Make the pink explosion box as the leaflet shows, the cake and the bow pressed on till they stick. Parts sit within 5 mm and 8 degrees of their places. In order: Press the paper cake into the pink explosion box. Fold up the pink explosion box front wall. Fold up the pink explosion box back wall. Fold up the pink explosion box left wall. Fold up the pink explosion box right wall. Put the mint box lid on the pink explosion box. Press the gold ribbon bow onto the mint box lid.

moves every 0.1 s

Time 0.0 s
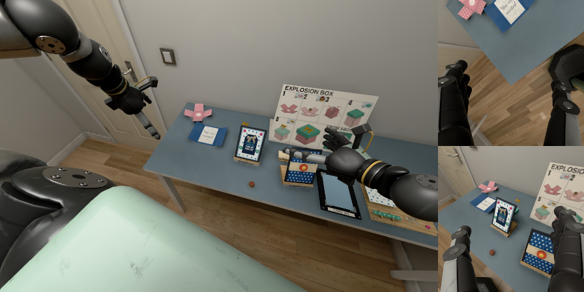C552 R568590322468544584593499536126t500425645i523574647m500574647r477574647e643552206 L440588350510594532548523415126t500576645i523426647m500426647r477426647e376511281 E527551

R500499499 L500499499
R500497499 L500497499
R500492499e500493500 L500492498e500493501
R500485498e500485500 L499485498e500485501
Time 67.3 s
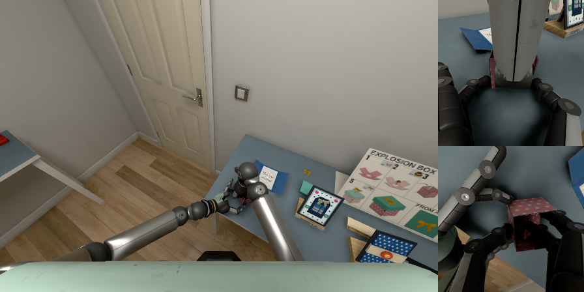C550 R527687324500600501591500540018t500494643i523551647m500530648r477551647e558639240 L526691326584537539541505409064t500542645i523403634m500460646r477403634e412631254 E500550

Rt500503497
Rt500506497 L502499500
Rt500509496 L503499500
Rt500511496m500491499 L503499500
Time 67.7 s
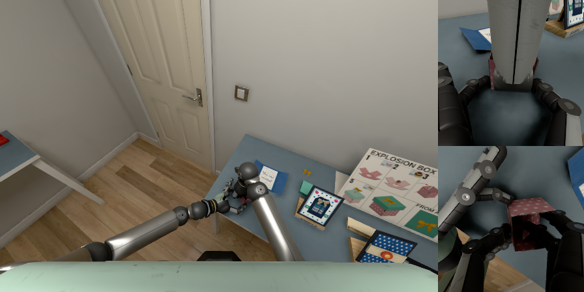C550 R528687324500600501591500540018t500492643i523551647m500528648r477551647e558639240 L526691326584537539541505409064t500542645i523403634m500460646r477399630e412631254 E500550

L503500501
L503500501
L503499500
L502499500
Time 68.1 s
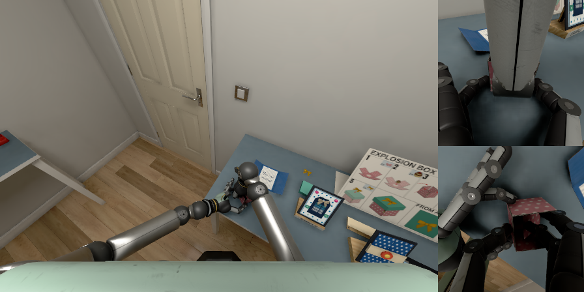C550 R527687324500600501591500540018t500494644i523551647m500530648r477551647e558639240 L527691326584537539541505409064t500542645i523403634m500460646r477398630e413632254 E500550

hold
hold
Lt500506500m500496500
Lt500511499m500493500
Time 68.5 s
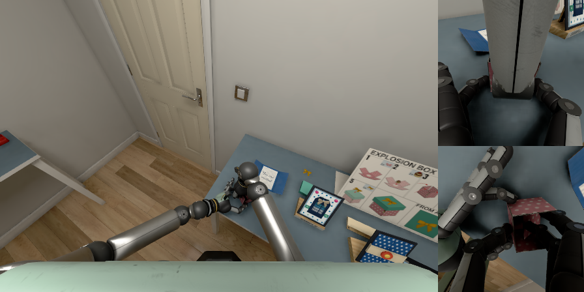C550 R527687324500600501591500540018t500494644i523551647m500530648r477551647e558639240 L527691326584537539541505409068t500545646i523403634m500458646r477398630e413632254 E500550

Lt500513499m500492500
Lt500504500m500498500
Lt500497500m500501500
Lt500494500m500503500
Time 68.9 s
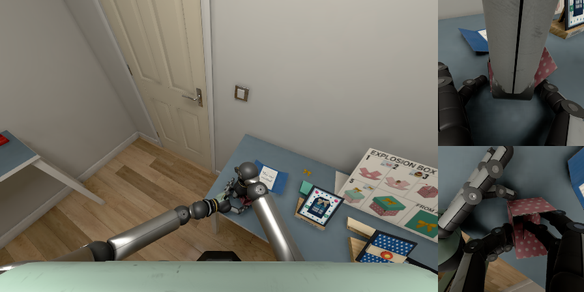C550 R527687324500600501591500540018t500494644i523551647m500530648r477551647e558639240 L527691326584537539541505409078t500550645i523403634m500454646r477398630e413632254 E500550

hold
hold
Lt500496500
Lt500494500
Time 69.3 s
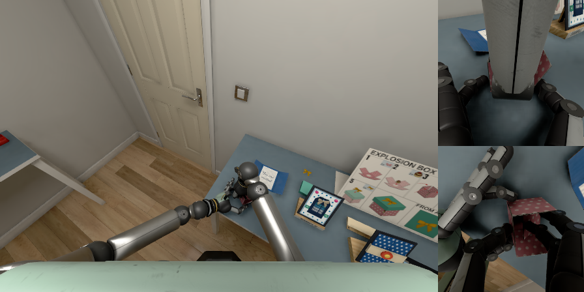C550 R527687324500600501591500540018t500494644i523551647m500530648r477551647e558639240 L527691326584537539541505409073t500547645i523403634m500456646r477398630e413632254 E500550

Lt500492500
hold
Lt500496500
Lt500501500
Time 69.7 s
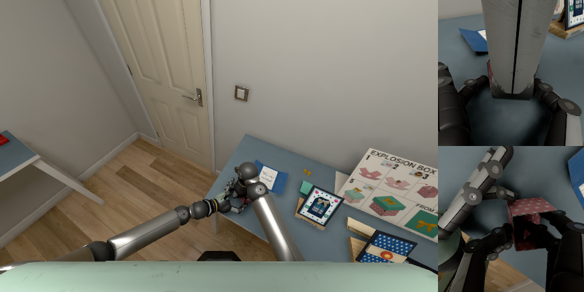C550 R527687324500600501591500540018t500494644i523551647m500530648r477551647e558639240 L527691326584537539541505409068t500542645i523403634m500456646r477398630e413632254 E500550

Rt500509495 Lt500505500
Rt500512492 Lt500509499
Rm500492499 Lt500511499
Rt500511493 Lt500504500
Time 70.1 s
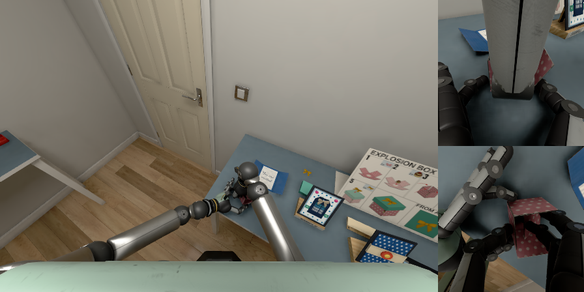C550 R527686324500600501591499540017t500496642i523551647m500531648r477551647e558639240 L527691327584537539541505409076t500550644i523403634m500456646r477398630e413632254 E500550

Rt500509494m500490499 Lt500499500
Rt500508495 Lt500496500
Ri500501500
hold
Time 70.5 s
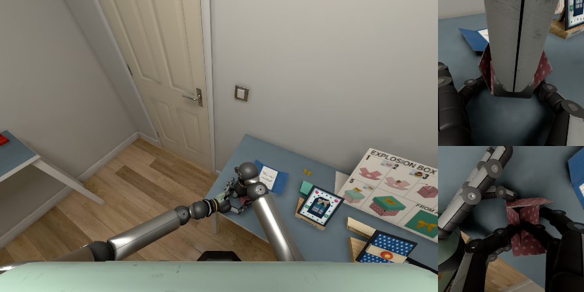C551 R528687324500600500591500540005t500501639i523552647m500524648r477551647e558639240 L527691326584537539541505409074t500548645i523403634m500456646r477398630e413632254 E500550

Rt500505497 Lt500496501
Rt500503498 Lt500495501
Lt500493501
hold
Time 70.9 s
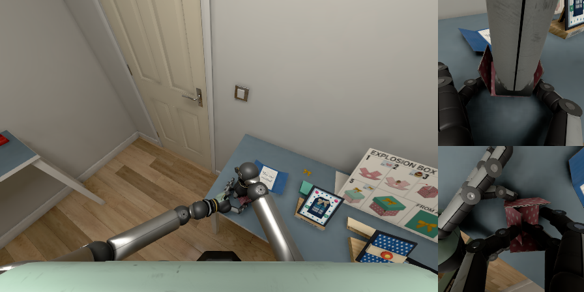C551 R528687324500600500591500540001t500504637i523552647m500523648r477551647e558639239 L527691326584537539541505409069t500543645i523403634m500456646r477398630e413632254 E500550

Rm500496499 Lt500497500
Lt500501500
Rm500495499 Lt500505499
Rm500495499 Lt500508498
